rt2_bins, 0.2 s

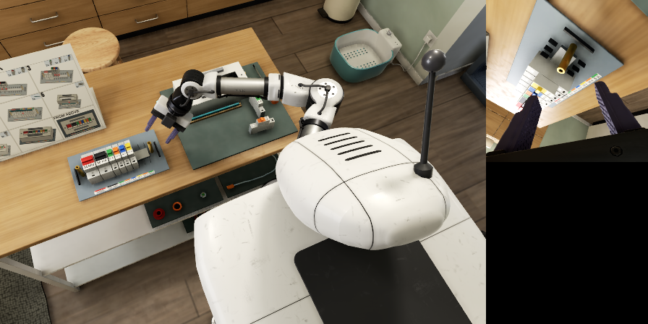R 682 173 126, -1 56 -83, -64 -64 -43, 62. Base. Camera 74 230 1118, 38 -24 -89, -40 -91 8

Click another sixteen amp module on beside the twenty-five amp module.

0 125 104 129 113 93 186 111 128 128 128
